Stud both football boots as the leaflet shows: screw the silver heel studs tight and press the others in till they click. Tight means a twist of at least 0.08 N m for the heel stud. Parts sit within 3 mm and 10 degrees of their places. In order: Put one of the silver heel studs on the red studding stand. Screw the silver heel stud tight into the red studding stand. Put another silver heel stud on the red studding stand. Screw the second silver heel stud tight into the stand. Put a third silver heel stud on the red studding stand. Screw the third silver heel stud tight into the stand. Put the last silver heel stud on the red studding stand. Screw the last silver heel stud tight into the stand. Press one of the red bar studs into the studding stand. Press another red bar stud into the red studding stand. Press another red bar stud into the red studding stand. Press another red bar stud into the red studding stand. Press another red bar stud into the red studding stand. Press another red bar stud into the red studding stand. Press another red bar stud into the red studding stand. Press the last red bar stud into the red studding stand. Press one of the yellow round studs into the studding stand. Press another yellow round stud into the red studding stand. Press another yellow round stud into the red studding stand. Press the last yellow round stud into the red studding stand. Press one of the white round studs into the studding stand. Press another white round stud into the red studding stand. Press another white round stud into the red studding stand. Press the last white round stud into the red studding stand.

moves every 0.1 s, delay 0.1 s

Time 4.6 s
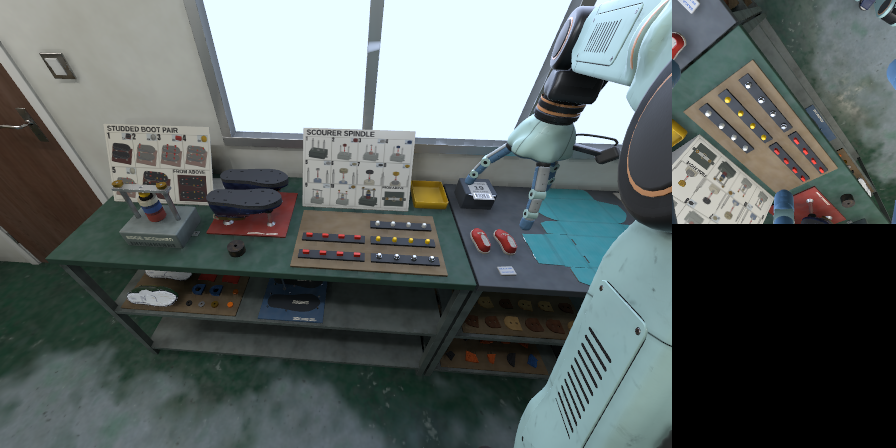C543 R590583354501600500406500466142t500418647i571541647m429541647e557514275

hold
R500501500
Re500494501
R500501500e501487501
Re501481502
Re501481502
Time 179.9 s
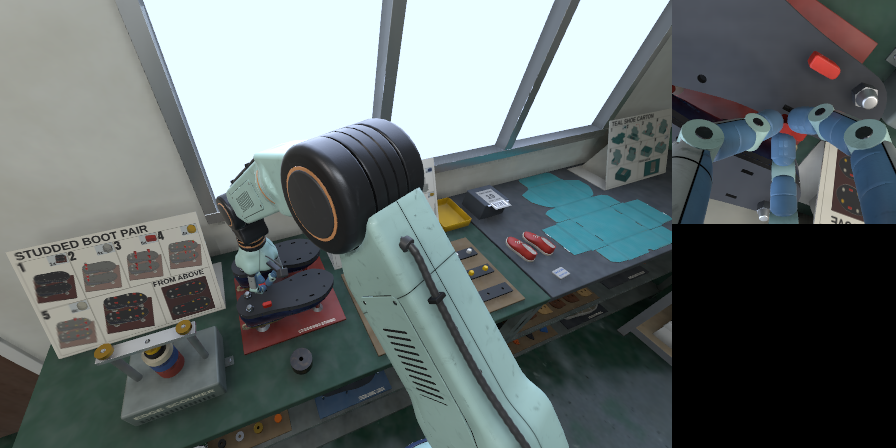C543 R460653353500600500406500465006t500490646i511506646m490505646e507539301

R500506499
R500505499
R500503500
hold
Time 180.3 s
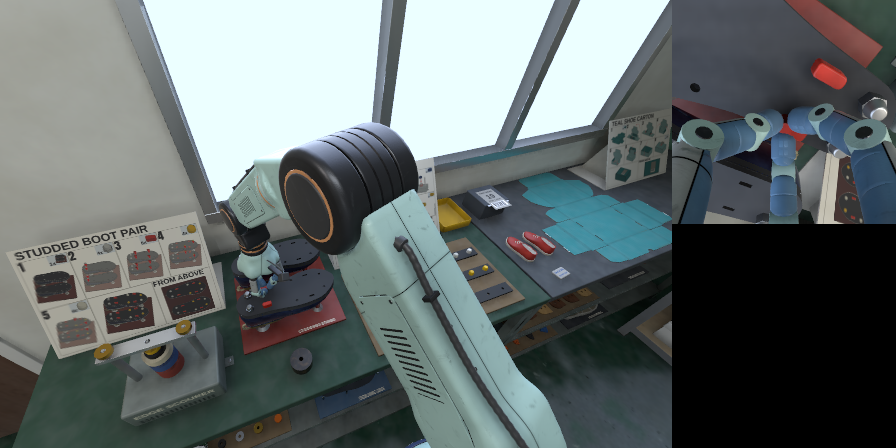C543 R460655353500600500406500465006t500490646i511506646m490505646e507540301

Ri483493490m517493490
hold
Rt500513493i480491487m520491487
R500504500t500520487i471486478m529486478
R500507500t500522485i469485475m531484475
R500509500
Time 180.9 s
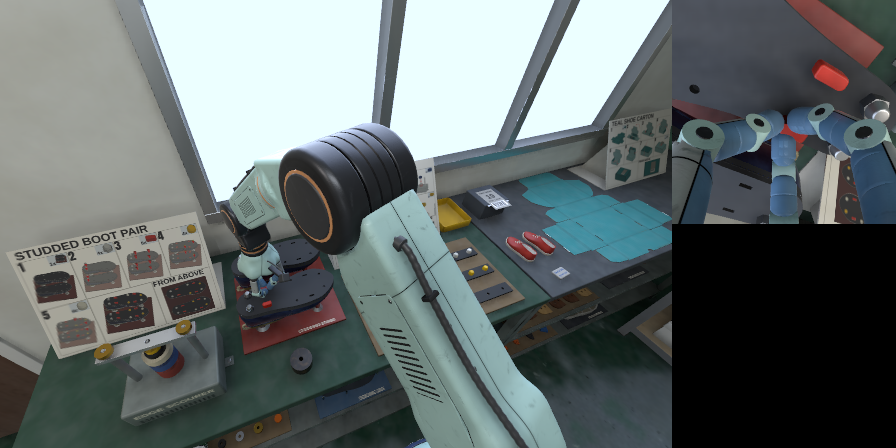C543 R460655353500600500406500465005t500492645i510505645m491505646e507540302

R499510500
R499510500t500521487m531485476
R499509500t500521486i471484477m530483476
R499505500
R499501500
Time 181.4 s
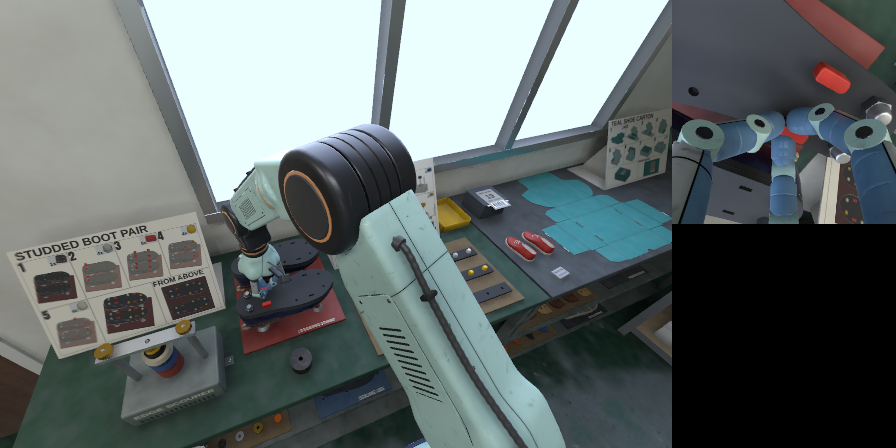C543 R460656353499600500406500465004t500492645i510505645m491505645e506541302

R499498500
R499496500
R499496500
hold
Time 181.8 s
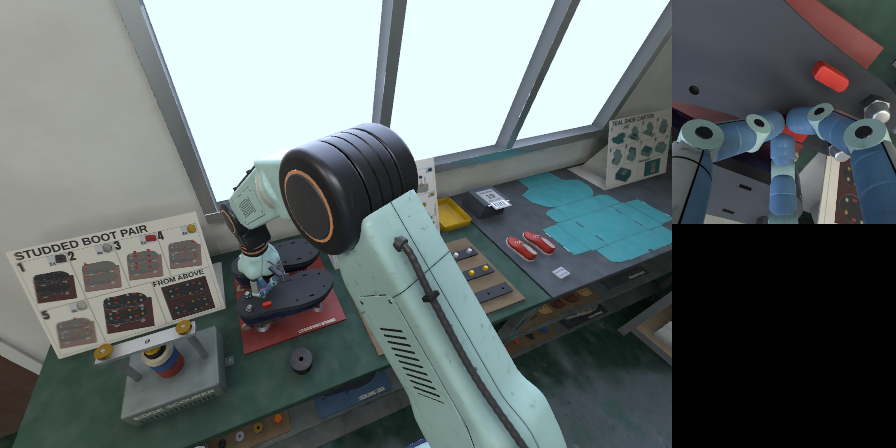C543 R460655352500600500406500465005t500491645i511505645m491504646e507540301

hold
R500498500t500512493i484491490m517491489
R500499500t500501500i499500500m501500500
Rt500498500i502501500m498501500
R500498500t500496500i503502500m497502500
R503487500t500494499i504503499m494504499
R511477499t500493500i505504500m494504500
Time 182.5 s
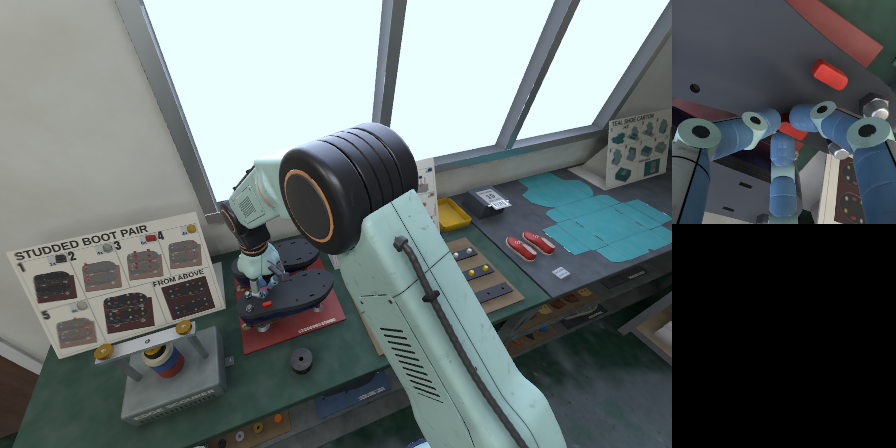C543 R461652353500600500406500465013t500486645i514507646m487507646e508539300

R532481496t500495501i503503501
R552490495m498502501
R562496495t500499501
R565498494
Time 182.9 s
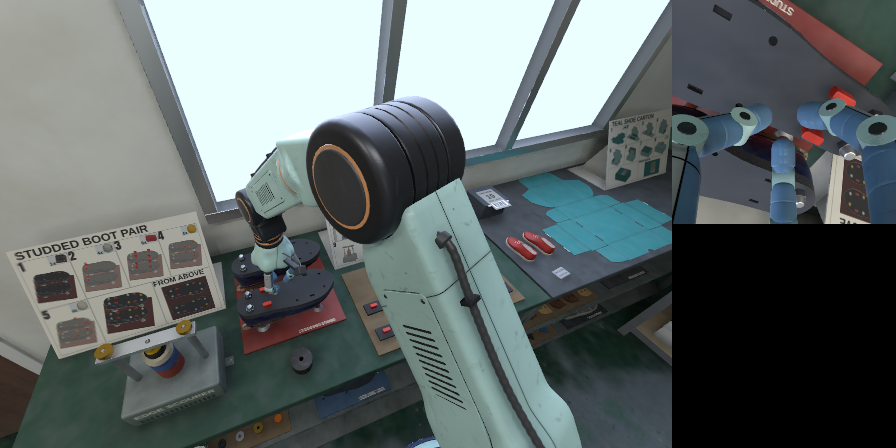C543 R477647351499600500406500465023t500481646i517510647m483510647e520529296

R564499494
R565500494
R563502494
R563505494
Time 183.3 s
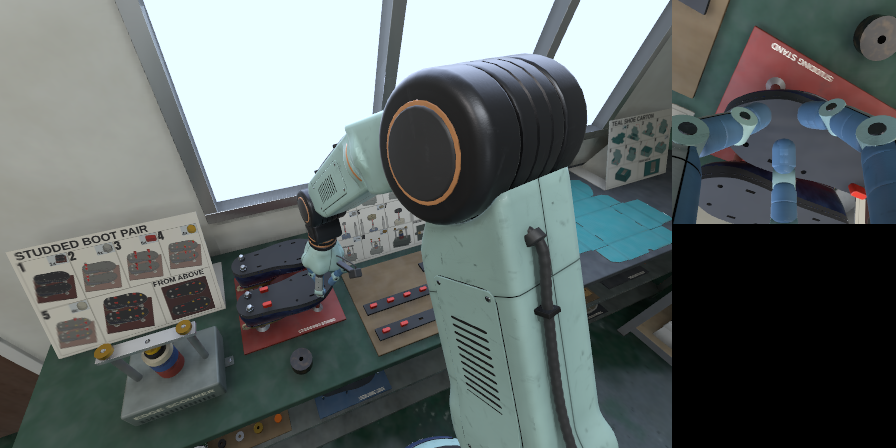C543 R505647348499600500406499465024t500481647i517510647m483510647e533522292

R561512495
R559522495
R555531495
R552538496
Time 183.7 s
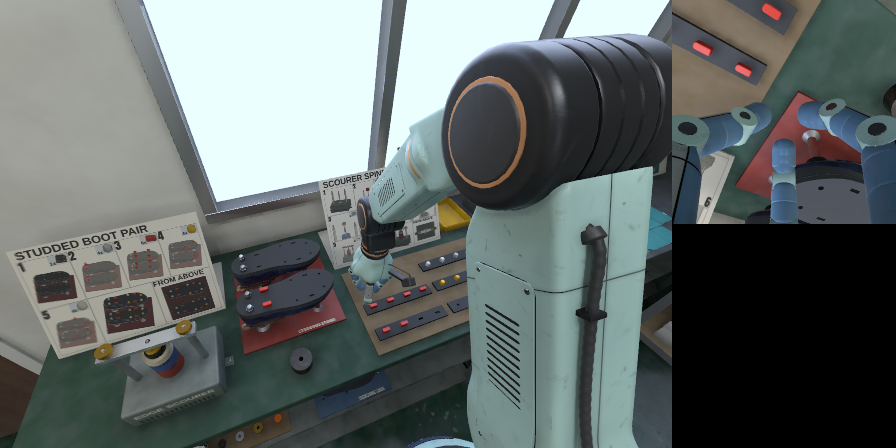C543 R531654345499600500406499465023t500481647i517510647m483510647e542522295

R550541496
R547541496
R532538497
R516533498
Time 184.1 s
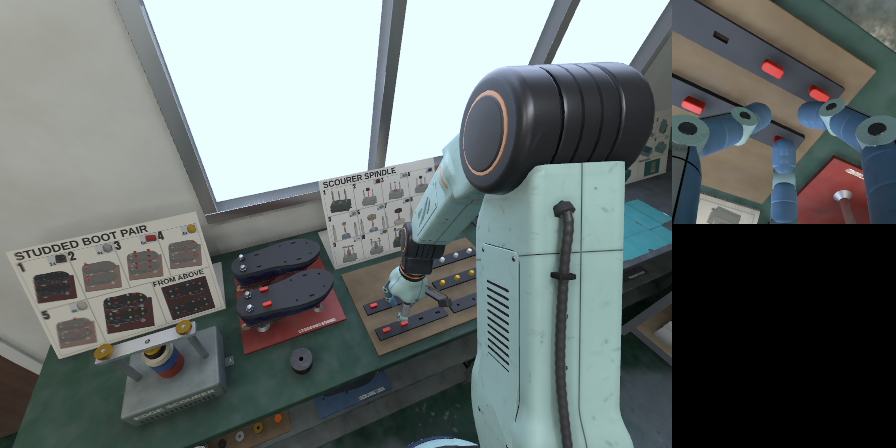C543 R552671343499600499406499465023t500481647i517510647m483510647e550531308

R505518500
R502506500
hold
R500500500
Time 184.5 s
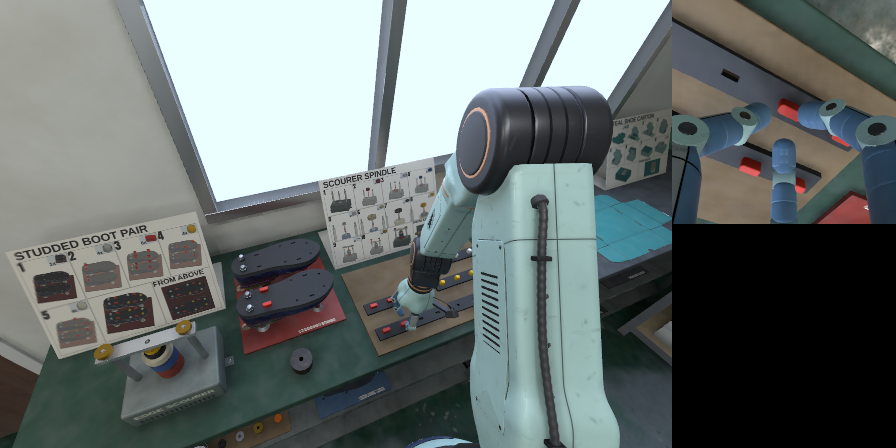C543 R554677343500600500406500465023t500481647i517510647m483510647e551534311

hold
hold
R500508500
R500516501
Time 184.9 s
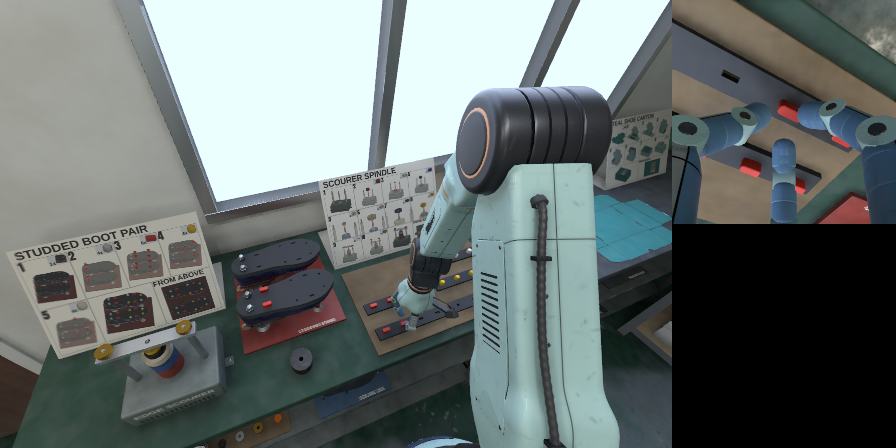C543 R554678343500600500406500465023t500481647i517510647m483510647e551535312

R500515501
R500509500
R500505500
hold
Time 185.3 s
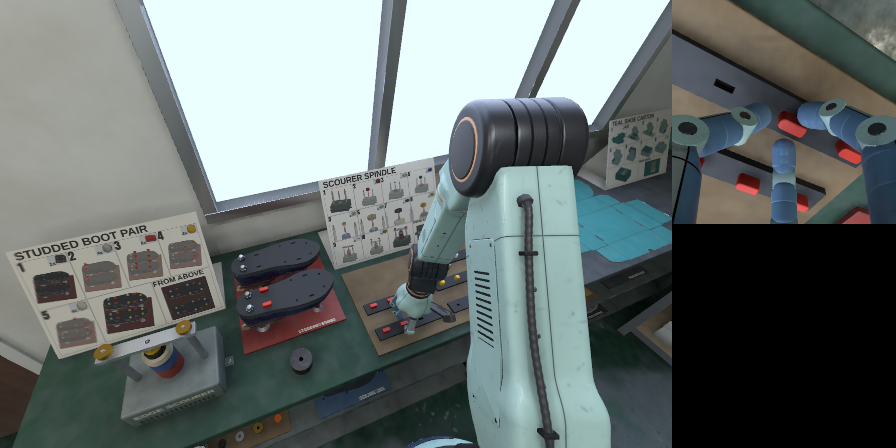C543 R554683343500600500406500465023t500481647i517510647m483510647e551539316

R500500500
hold
Rt500505500i495497500m505497500
hold
Rt500505500i495497500m505497500
Rt500505500i495497500m505497500
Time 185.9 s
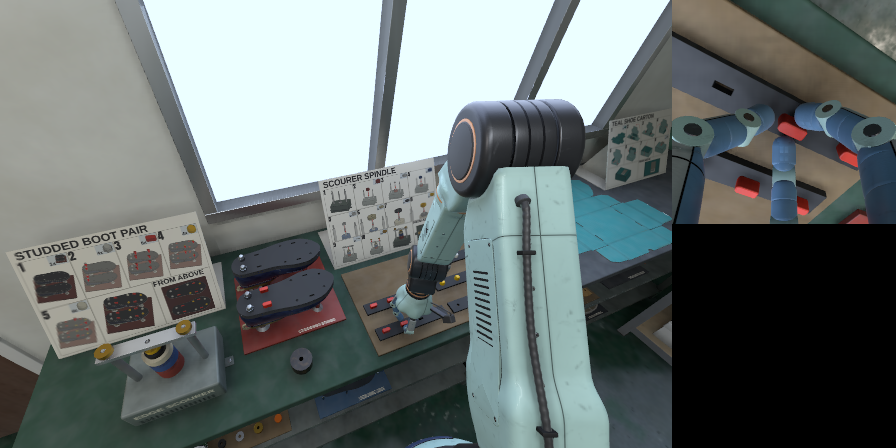C543 R554683343500600500406500465015t500485647i513508647m487508647e551538316

Rt500505500i495497500m505497500
Rt500505500i499500499m501499499
Rt500503498i495498497m505497497
Rt500507496i488494493m512494493
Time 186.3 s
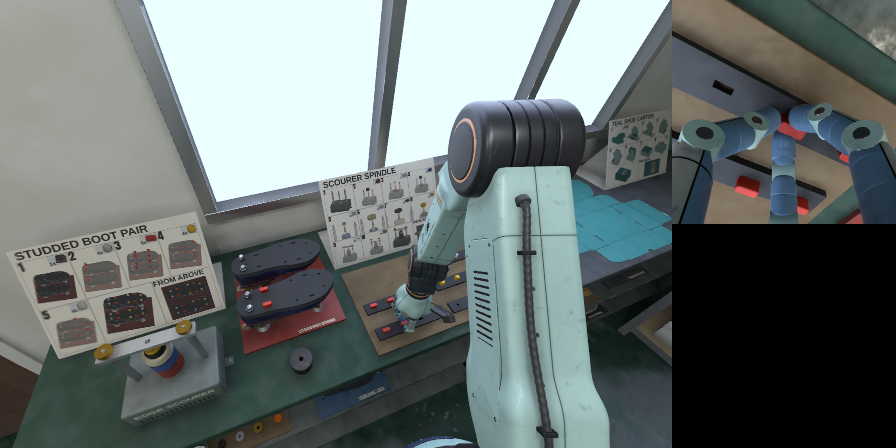C543 R554683343500600500406500465010t500489647i512507647m488507648e551538316

Rt500511493i483490489m518490489
Rt500512493i482490489m518490489
R500499500
R500495500i483491490m517491489
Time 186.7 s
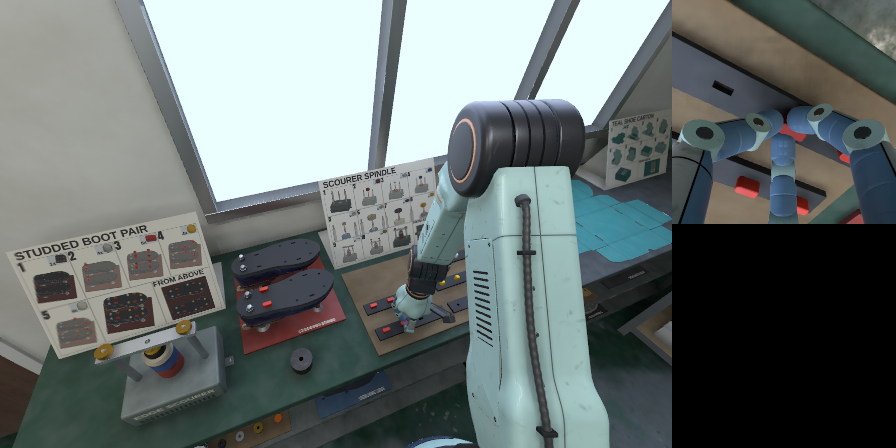C543 R554683343500600500406500465006t500491646i510505646m490505647e551538316

R500490500t500510494
R498481500
R494471501
R481463506
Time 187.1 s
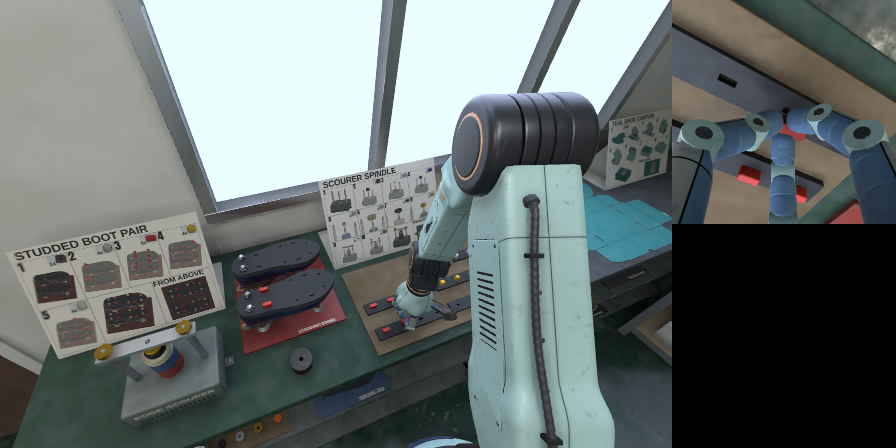C543 R553677343500600500406500465006t500490645i510505646m490505646e550532310

R466458510m517492490
R457457512
R454458513
R452463514
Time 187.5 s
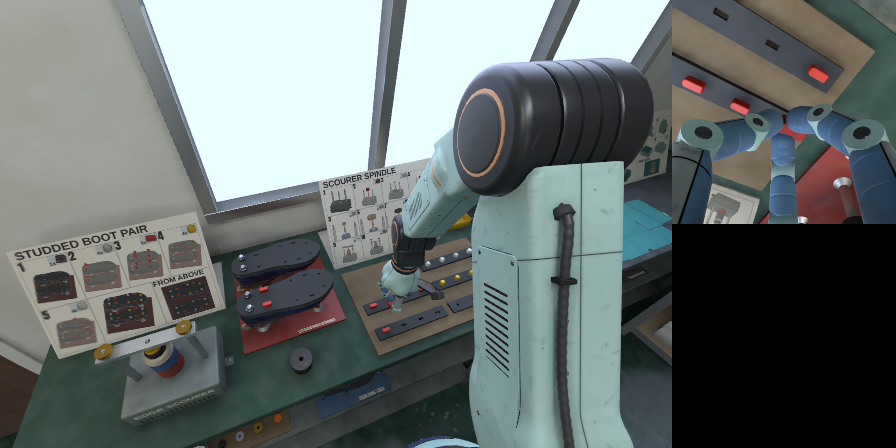C543 R539659348500600500406501465006t500490645i510505646m490505646e542524297

R449469515
R444478516
R441487517
R439495518i483492490m518493490
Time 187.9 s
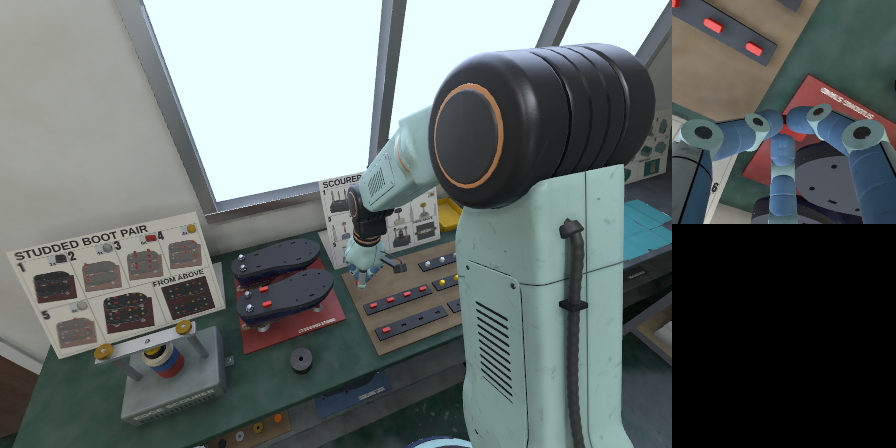C543 R515646355501600500406501465006t500490645i510505646m490505646e534524296

R439499518
R438501518
R439501517
R440501517
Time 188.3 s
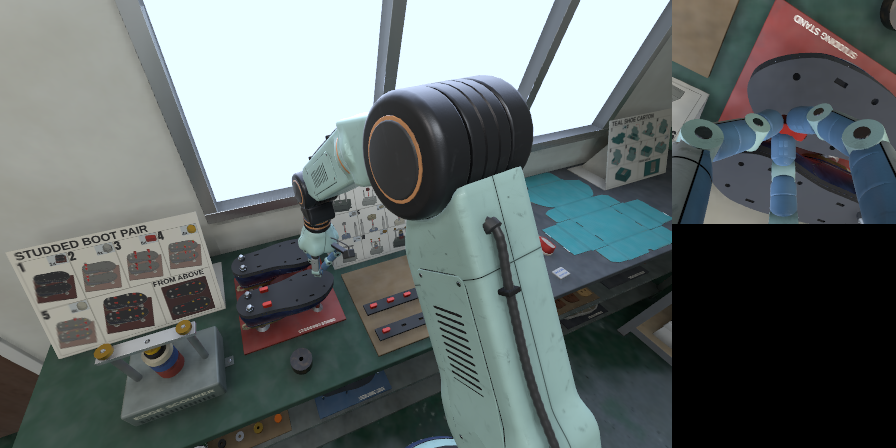C543 R489646362501600500406501466006t500490645i510505646m490505646e521533302

R440500518
R440501517
R444502516
R456507513
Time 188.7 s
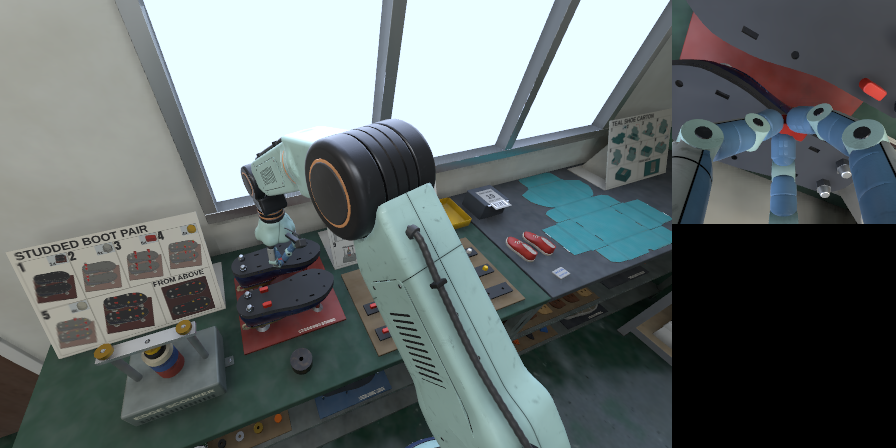C543 R462646370501600500406501466006t500490645i510505646m490505646e507547309

R473511508
R487508504
hold
hold
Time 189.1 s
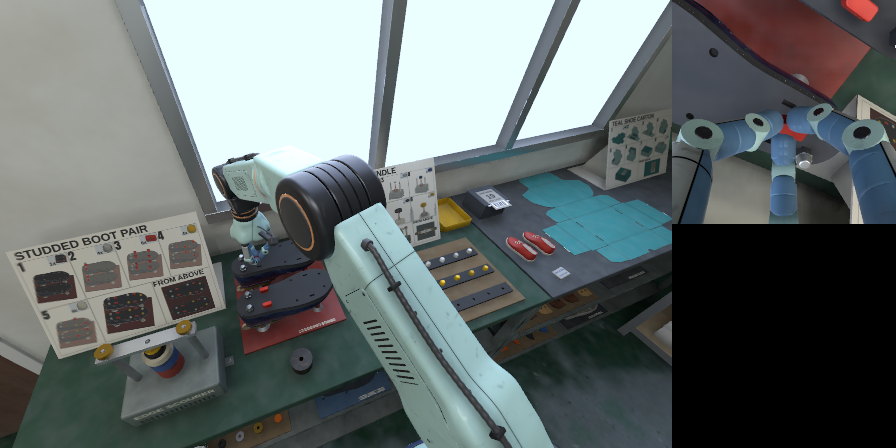C543 R452649373500600500406500466006t500490645i510505646m490505646e502554311

hold
R502508500
R503514500
R502513500
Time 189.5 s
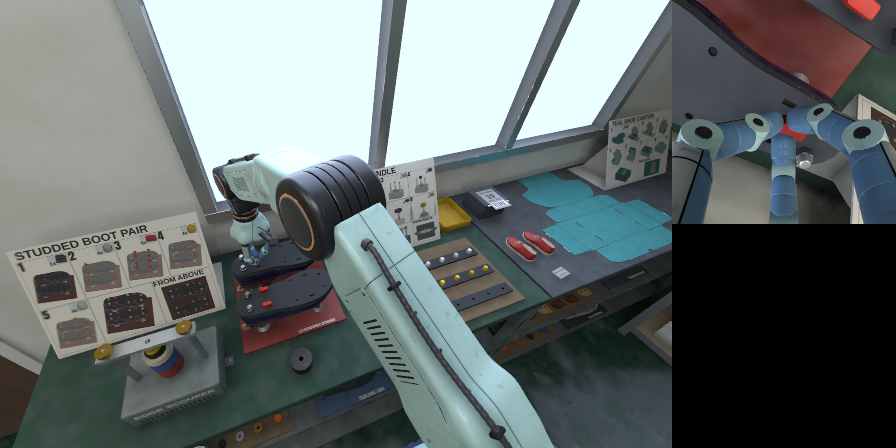C543 R452651373500600500406500466006t500490645i510505646m490505646e502555311

R501508500
R500506500
R500505500t500510495i482493490m519493489
hold
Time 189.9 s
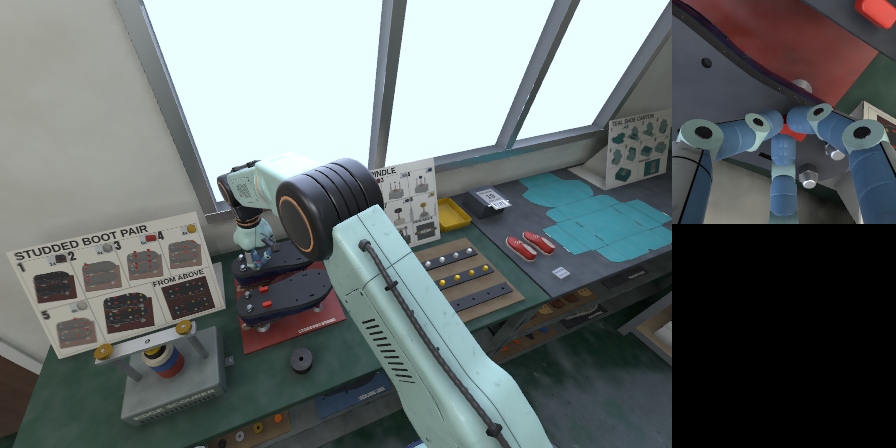C543 R453655373500600500406500466006t500491645i510505646m490506646e502556312

hold
hold
R500504500t500512493i478491486m522491486
R500507500t500520487i470485476m530485476
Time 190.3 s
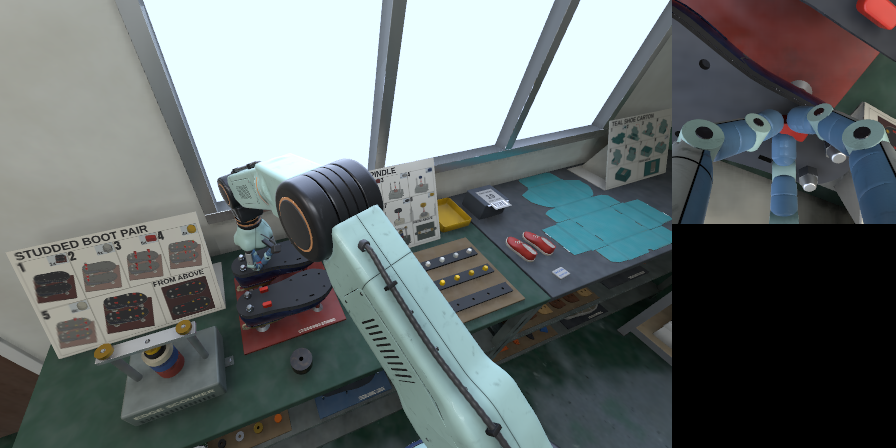C543 R453655373500600500406500466006t500491645i510505646m490506646e502556312

R500509500t500522486i468484474m532484474
R500511500
R500511500i468485475
R500509500t500522485i469484475m530483475
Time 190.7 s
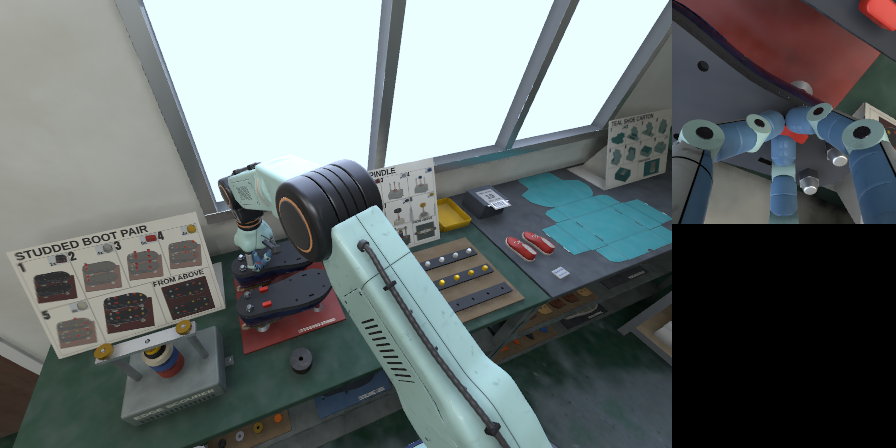C543 R452656374499600501406500466004t500492645i510505645m491505645e502556313

R499505500
R499501500
R500498500
R500496500
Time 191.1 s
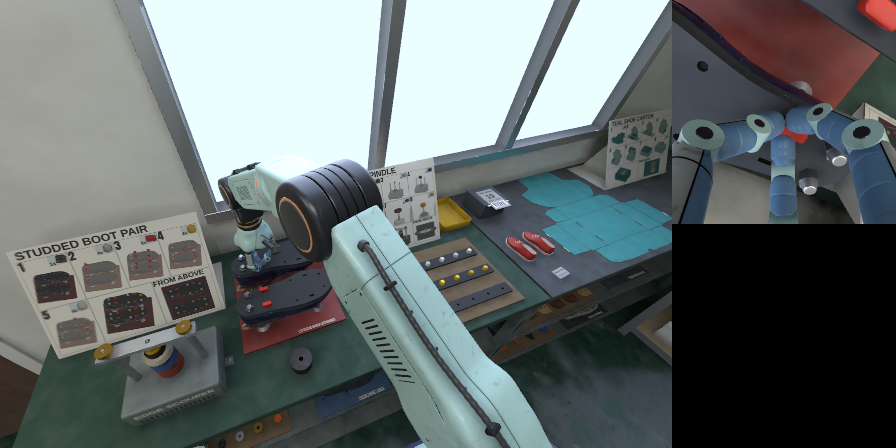C543 R453655373500600500406500466004t500492645i510504645m491505646e502556312

hold
R500496500
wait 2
R500498500t500512493i483491489m517491489
R500500500t500501500i499500500m501500500
Rt500498500i502501500m498501500
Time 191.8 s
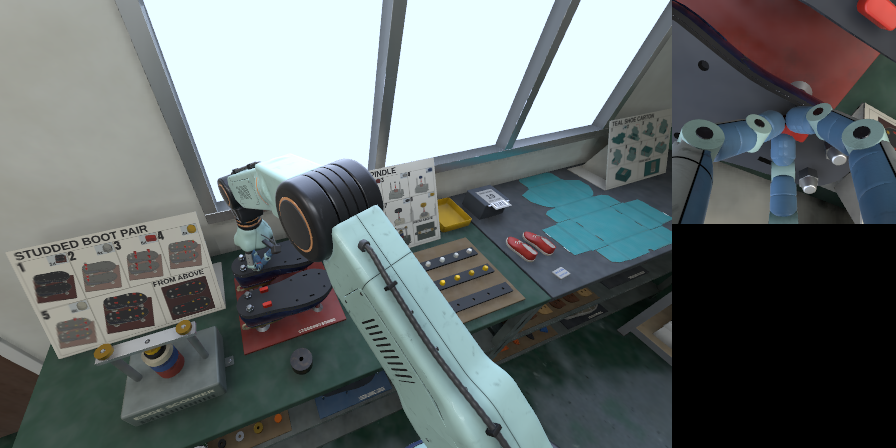C543 R453655373500600500406500466005t500491645i511505646m490505646e502556312

R500498500t500496500i503502500m497502500
R502488499t500493499i504503499m495503499
R507478497t500492501i505504500m495503500
R525480490i503503500
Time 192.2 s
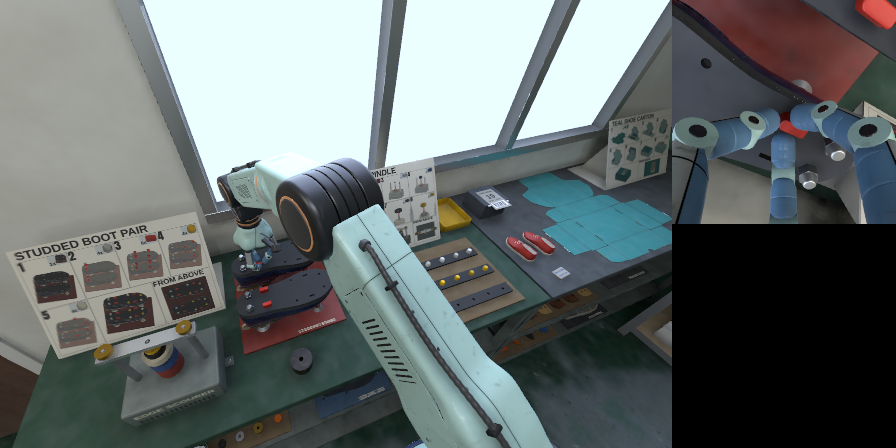C543 R453651373500600500406500466016t500485645i515507646m486507646e504553310

R543488483
R553494480
R556498479
R555499479m500501500
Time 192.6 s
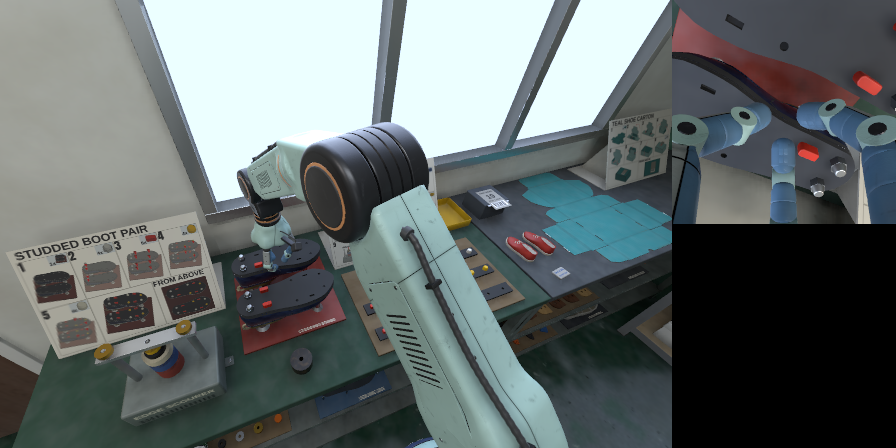C543 R472647366499600501406500466023t500481646i517510646m483509646e516537304

R556499479
R555499479
R556500478
R556500478
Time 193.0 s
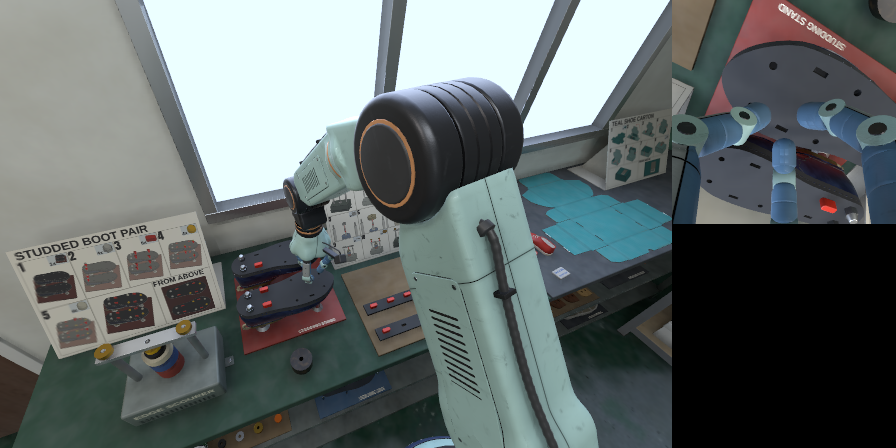C543 R496647356499600501406499465023t500481646i517510646m483510646e528526296

R555501479
R554509480
R552519481
R546530483
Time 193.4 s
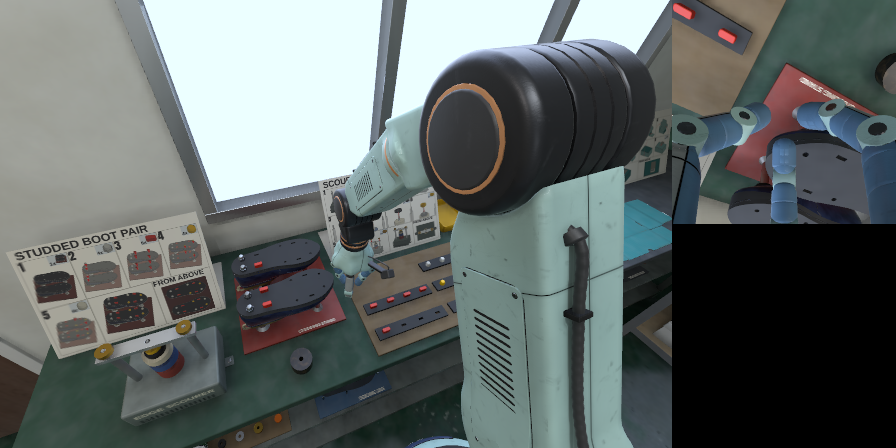C543 R520649347499600500406499465023t500481646i517510646m483510646e538521292

R540539485
R534544487
R530545488
R520539492
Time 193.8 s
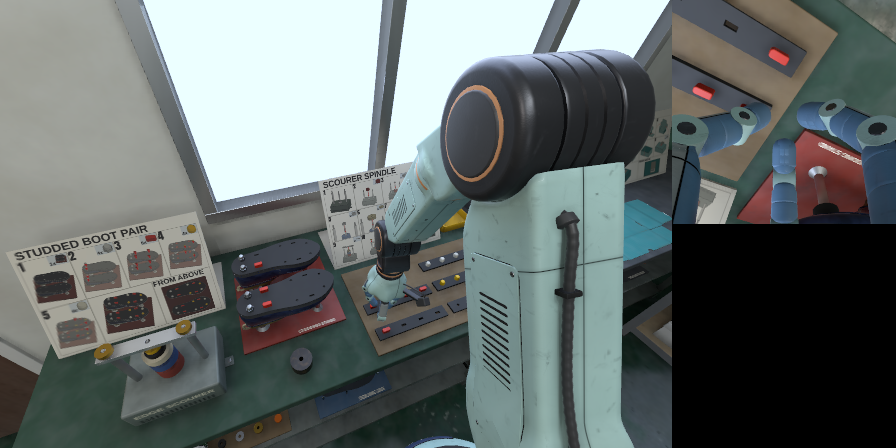C543 R537667340499600500406499465023t500481646i517510646m483510646e542528303

R510531496
R503517499
R500505500
hold
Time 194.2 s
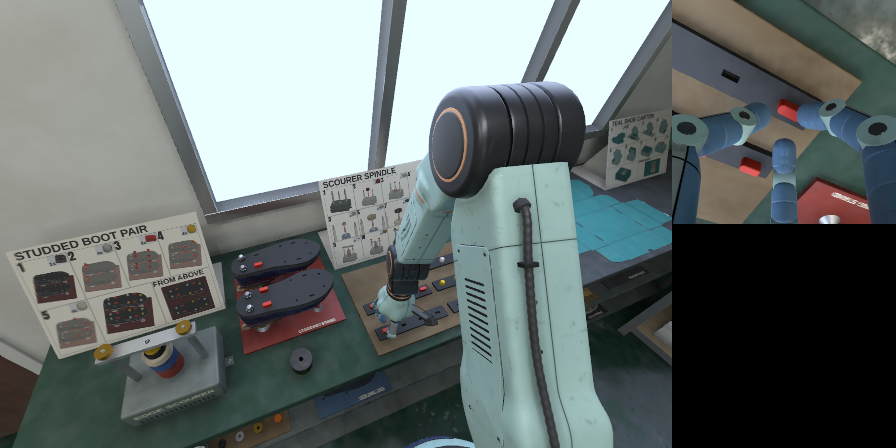C543 R541678338500600500406500465023t500481646i517510646m483510646e543533309

hold
R500508500
R500516500
R500515501
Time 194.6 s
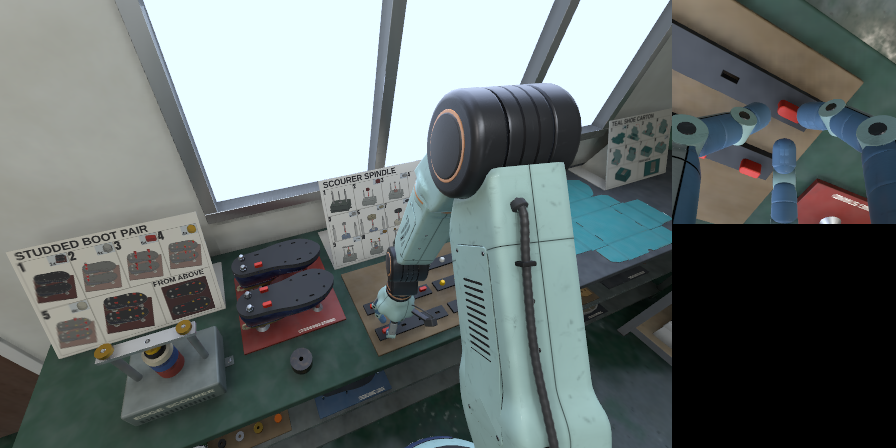C543 R541680338500600500406500465023t500481646i517510646m483510646e542536312

R500509500
hold
R500501500
hold
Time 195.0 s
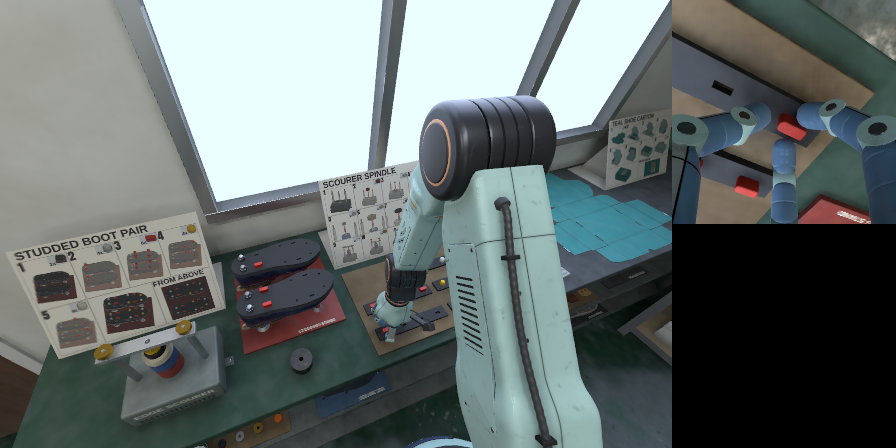C543 R541683338500600500406500465023t500481646i517510646m483510646e542537314

hold
Rt500505500i496498500m504498500
R500500499
Rt500505500m504498500
Rt500505500i496498500m504497500
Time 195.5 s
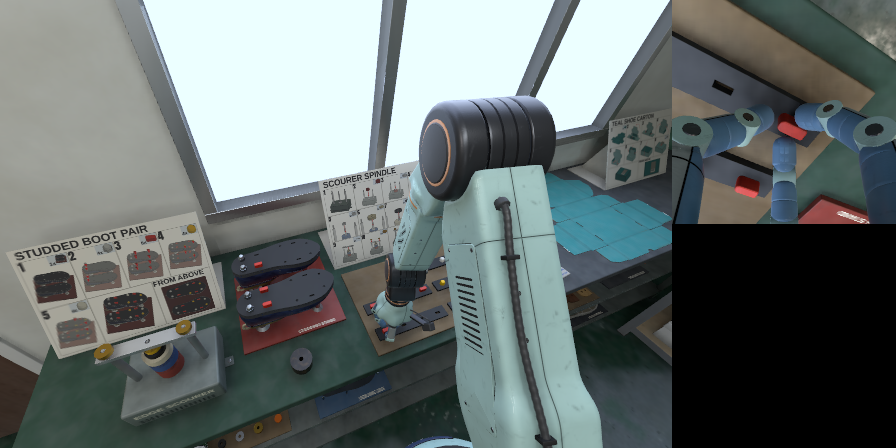C543 R541683338500600500406500465016t500485646i514508646m486508646e542537314

Rt500505500i496498500m504497500
Rt500505500i496498500m504497500
Rt500502499i497498498m503498498
Rt500506496i491495494m509495494
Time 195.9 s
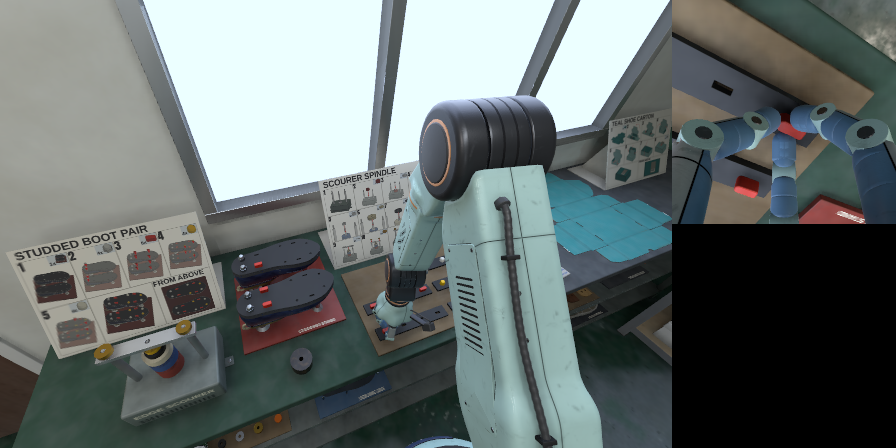C543 R541683338500600500406500465010t500489647i512507647m489507647e542537314

Rt500511493i485491490m515491490
Rt500512493i485491490m516491490
Ri485492491m515492491
R500496500
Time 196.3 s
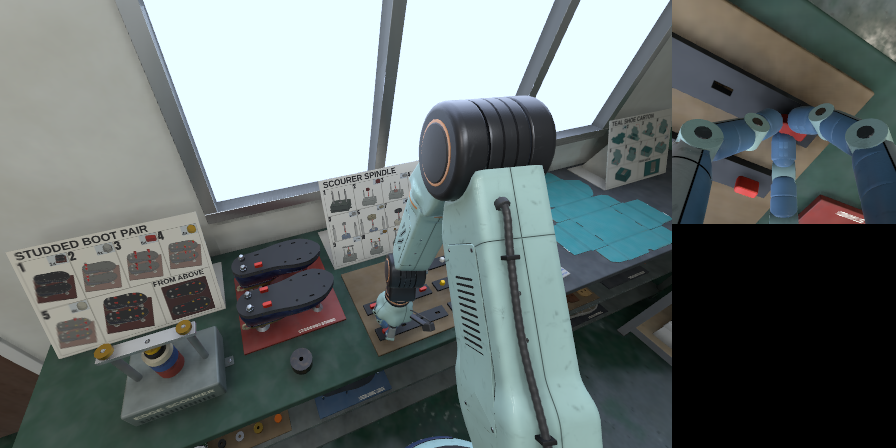C543 R541683338500600500406500465007t500490646i511506645m490506646e542537314

R500490500
R499480501
R496469502
R487458506
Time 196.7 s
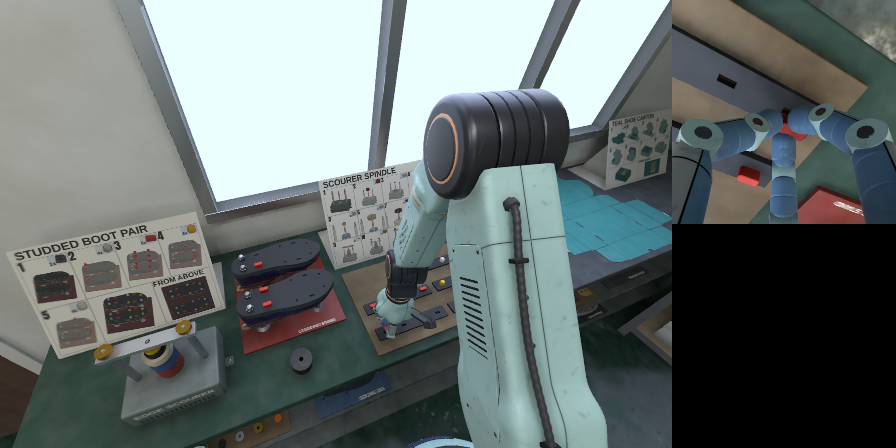C543 R541677338500600500406500465007t500490645i511506645m490506646e542531307

R476450511
R469450515
R463452518
R456461522
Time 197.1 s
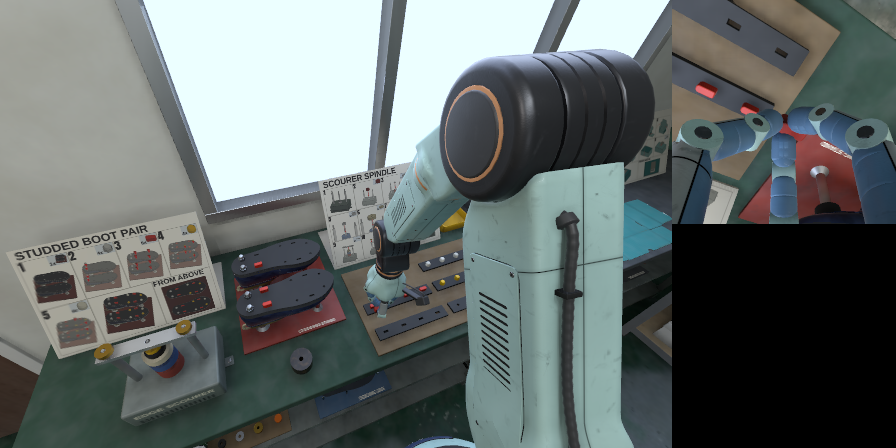C543 R530656344500600500406500465007t500490645i511506645m490506646e539522293

R450472525
R446485527
R443495527
R442500528
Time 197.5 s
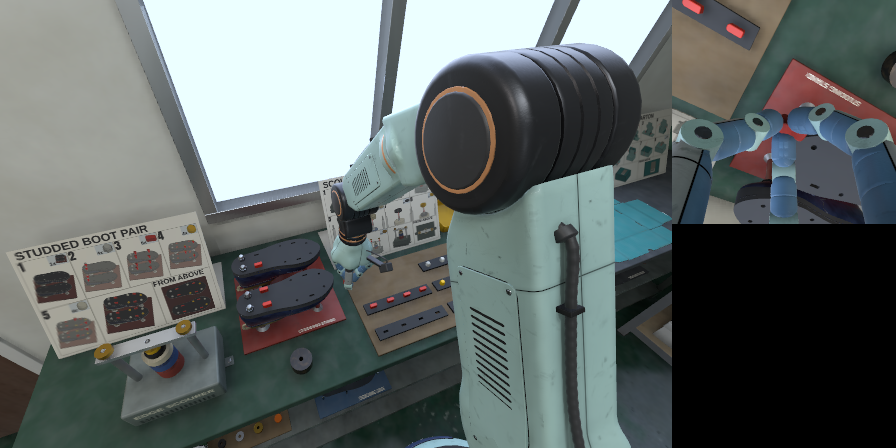C543 R508645355501600500406501466007t500490645i511506645m490506646e530526297

R443501528
R443501528
R442501528
R442501528
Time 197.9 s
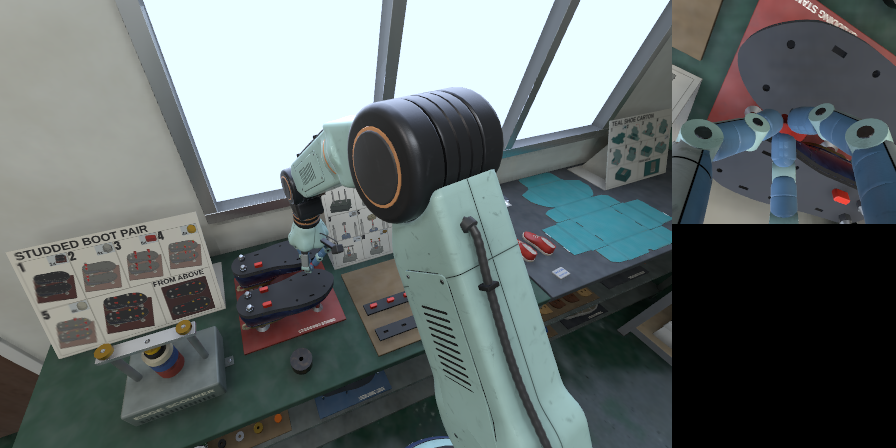C543 R483645367501600500406501466007t500490645i511506645m490506646e517538306

R444501527
R445501527
R448502526
R459506520
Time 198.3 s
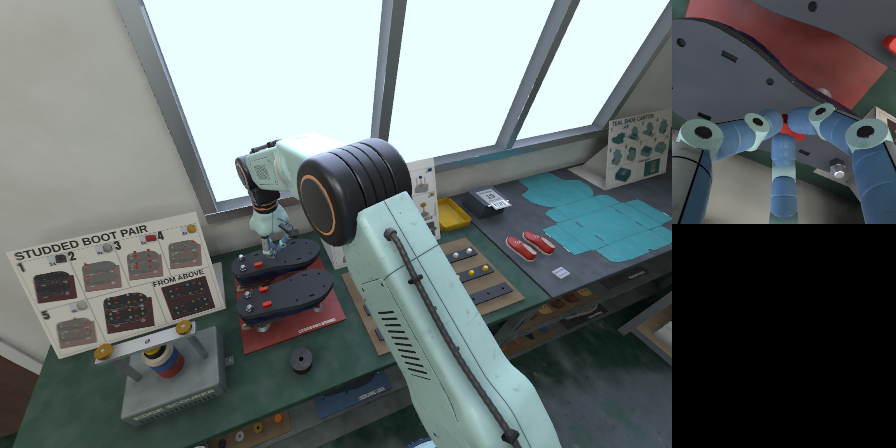C543 R458645380501600500406501466007t500490645i511506645m490506646e504557314

R473510513
R487508507i485493492m515493491
hold
R500500500
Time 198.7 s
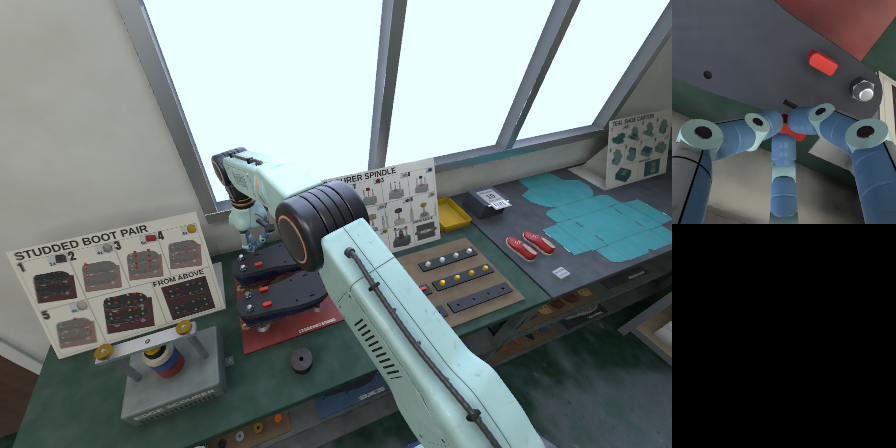C543 R448649384501600500406500466007t500490645i511506646m490506646e499568317

hold
R500501500
R501508500
R502514499
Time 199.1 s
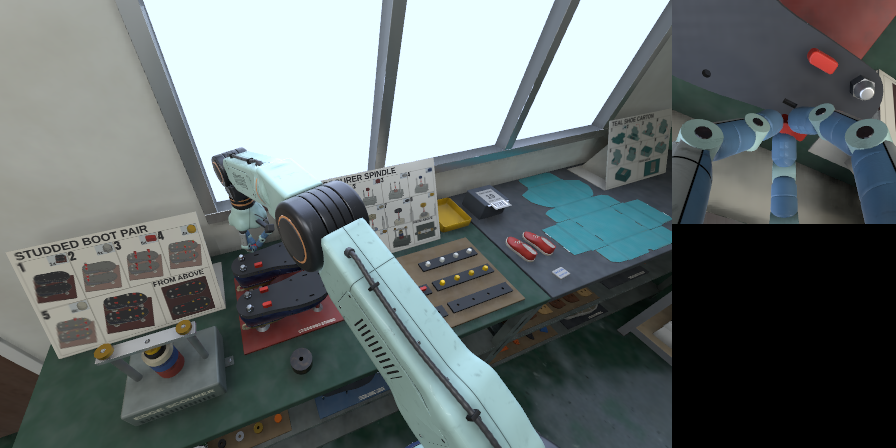C543 R448649384500600500406500466007t500490645i511506646m490506646e499568317

R502513499
R501508500
R500505500
R500504500
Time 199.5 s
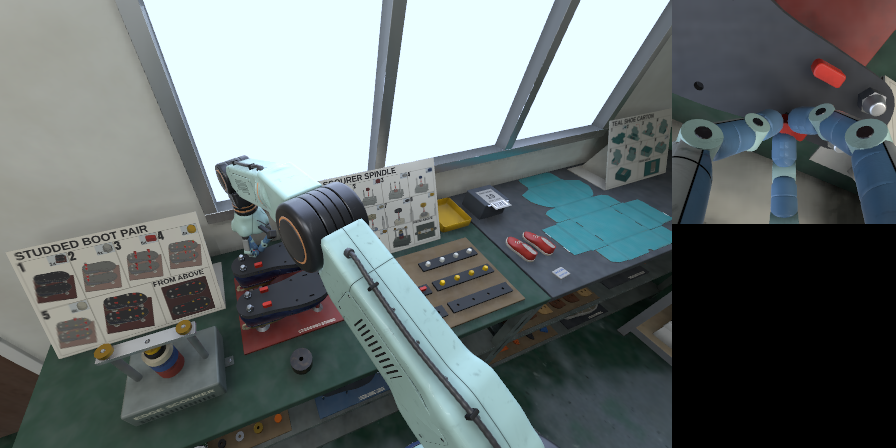C543 R449654384500600500406500466007t500490645i511506646m490506646e499568318

R500503500
hold
hold
R500503500t500512493i481491488m519491488
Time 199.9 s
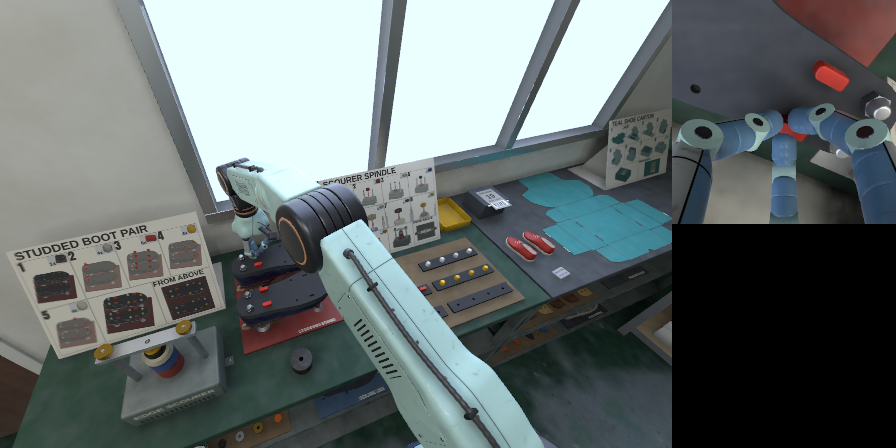C543 R449655384500600500406500466007t500490645i511506646m490506646e499569318

R500507500t500520487i472486479m528486478
R500509500t500522486i471485477m529485476
R500511500i471485477
hold
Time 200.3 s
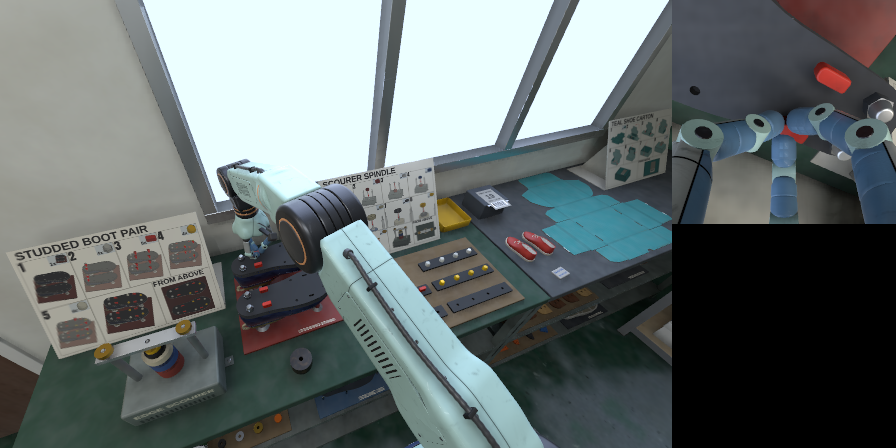C543 R448656385500600501406500466005t500491645i510505645m491505644e499569318

Ri471486478
R500505500t500521486i472484478m528484478
R500501500
R500498500
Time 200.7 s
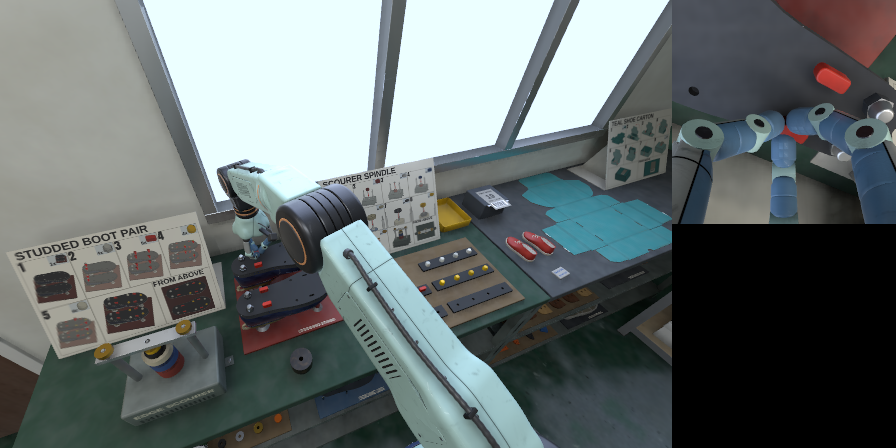C543 R449655384500600500406500466005t500491645i510505645m491505645e499569318

R500496500
R500496500
R500496500
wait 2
R500498500t500511494i484491490m516491490
R500500500t500501500i499500500m501500500
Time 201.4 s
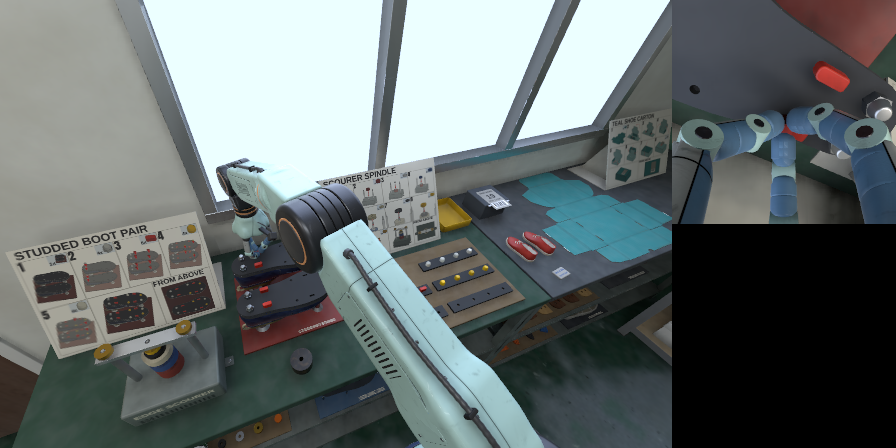C543 R449655384500600500406500466005t500491645i511505645m491505645e499569317

Rt500498500i502501500m498501500
R501498499t500496499i503502499m497502499
R504487499t500494499i504503499m495503499
R510477499t500493500i505503500m495503500
